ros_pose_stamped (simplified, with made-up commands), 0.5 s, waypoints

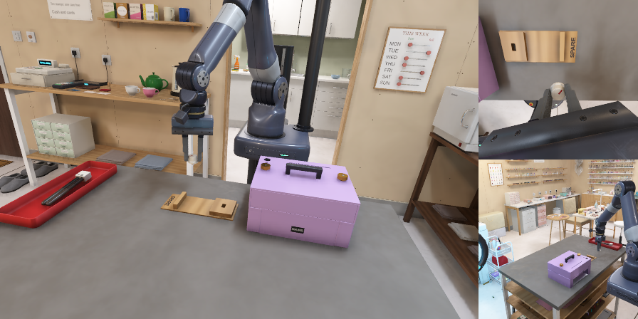R 408 -173 984, 0 -1 -100, 31 -95 1, 27. Base. Camera 1094 84 1290, -91 -16 -39, -20 98 6
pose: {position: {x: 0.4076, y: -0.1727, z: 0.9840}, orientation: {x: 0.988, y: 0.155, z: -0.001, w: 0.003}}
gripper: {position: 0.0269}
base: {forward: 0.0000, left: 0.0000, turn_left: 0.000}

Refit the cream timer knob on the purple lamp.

pose: {position: {x: 0.3845, y: 0.0118, z: 1.0549}, orientation: {x: 0.917, y: 0.398, z: -0.003, w: 0.000}}
gripper: {position: 0.0096}
